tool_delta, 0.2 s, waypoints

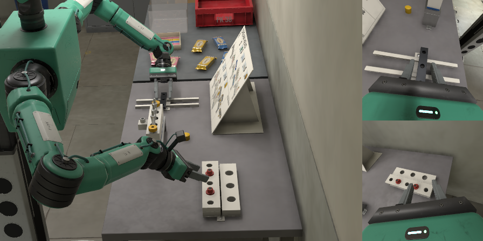R 2 1036 1457, 72 60 33, 42 0 -91, 50. L -131 1157 2179, -2 64 -77, -100 0 3, 44. Base. Camera 1195, -3 51 86, 100 5 0

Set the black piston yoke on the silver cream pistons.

R500500500 L496500507500500500500 B500500500
